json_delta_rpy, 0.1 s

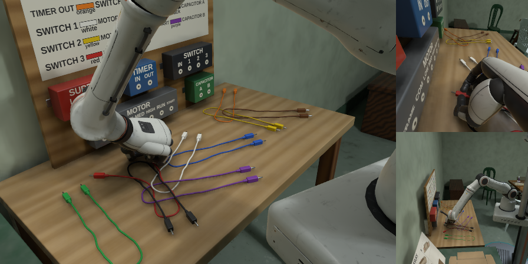R 678 219 -2, 47 0 -88, 0 -100 0, 0, tips 25 52 154, 26 80 156, 9 62 91, -14 58 81, -30 58 74. Base. Camera -104 423 497, 79 -37 -48, -44 -90 -4

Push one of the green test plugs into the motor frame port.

{"arm": {"middle": {"middle_x": 0.0, "middle_y": 1.4, "middle_z": -0.6}, "ring": {"ring_x": 0.6, "ring_y": 1.2, "ring_z": 0.0}}}
